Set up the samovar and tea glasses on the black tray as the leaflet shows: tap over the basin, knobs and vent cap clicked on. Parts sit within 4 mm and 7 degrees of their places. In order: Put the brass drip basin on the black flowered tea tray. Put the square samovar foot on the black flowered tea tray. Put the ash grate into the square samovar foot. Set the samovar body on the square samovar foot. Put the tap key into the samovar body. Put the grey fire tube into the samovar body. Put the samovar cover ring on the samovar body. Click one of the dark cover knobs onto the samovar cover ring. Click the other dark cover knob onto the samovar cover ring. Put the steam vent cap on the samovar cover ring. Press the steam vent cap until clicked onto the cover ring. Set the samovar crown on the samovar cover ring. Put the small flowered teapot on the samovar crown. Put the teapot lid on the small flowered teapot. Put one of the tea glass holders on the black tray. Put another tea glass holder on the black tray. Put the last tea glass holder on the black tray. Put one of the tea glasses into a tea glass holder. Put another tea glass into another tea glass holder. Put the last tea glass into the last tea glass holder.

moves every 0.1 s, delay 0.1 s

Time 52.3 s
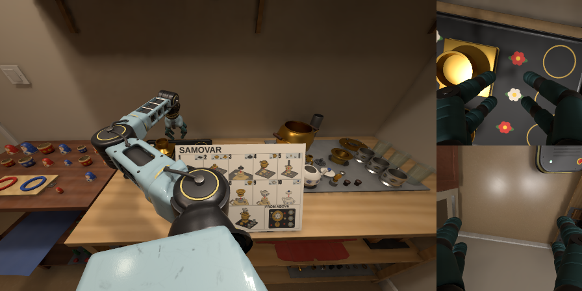C536 R595561124500600500479500598112t519434631i519566631m481566631r481434631e520517112 L445602414494596529598500519031t519524631i519476631m481476631r481524631e437554323 E578536

Lt500498500i500502500m500502500r500498500
Lt500496499i500508498m500508498r500492498
L500500500t500501501i500499501m500499501r500501501
L500501500
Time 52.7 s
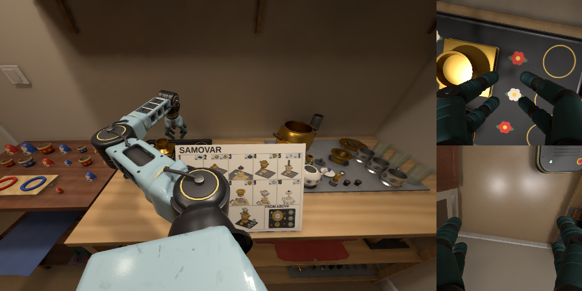C536 R595561124500600500479500598112t519434631i519566631m481566631r481434631e520517112 L445602414495596529598500519023t519520630i519481630m481481630r481519630e437555323 E578536

Li500497501m500497501
hold
L500500500
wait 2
R500499499e500496500 L500498500e501501501
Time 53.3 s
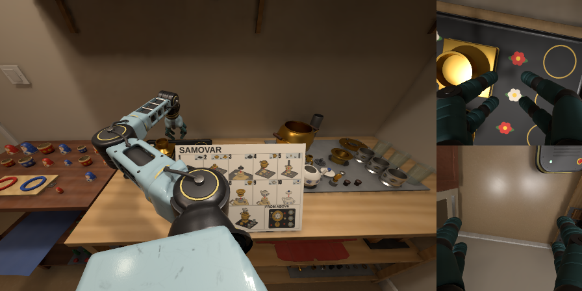C536 R595561124500600500479500598112t519434631i519566631m481566631r481434631e520517112 L445602415495596529598500519027t519522631i519479631m481479631r481521631e437555323 E578536

R500494499e500492500 L500493500e501496501
R500486500e500485500 L500486500e501488501
R500478500e500479500 L500478499e500479500
R500471500e500473501 L500470499e500473500
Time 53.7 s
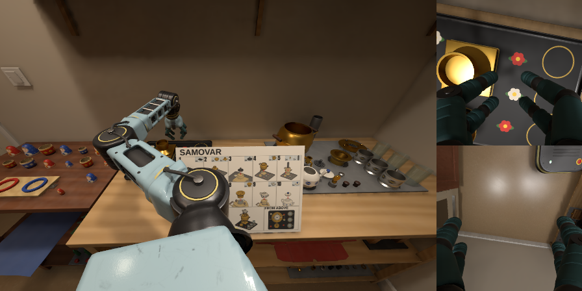C536 R595561124500600500479500598112t519434631i519566631m481566631r481434631e520517112 L445602415495596529598500519027t519522631i519479631m481479631r481521631e437556324 E578536

R500468499e501471501 L500467499e500471501
R500469499e501471501 L500468499e501471501
R501472499e500472500 L500471500e501472501
R501473499e500472500 L501472500e501472501
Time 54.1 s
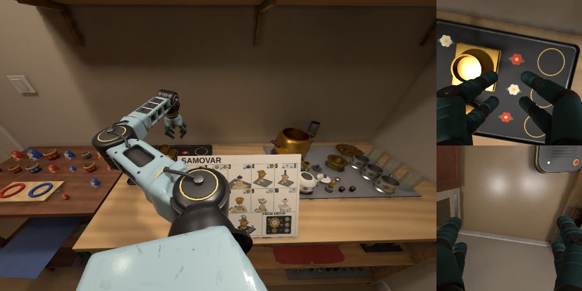C536 R595560124500600500479500598112t519434631i519566631m481566631r481434631e520517113 L445601415494596528598500519027t519522631i519479631m481479631r481521631e437556324 E578536

R500473499e500472500 L501472500e500472501
R500472500e500472500 L501472499e500472500
R500472500e500472500 L500472499e500472500
R500474500e500473500 L500474499e500473500
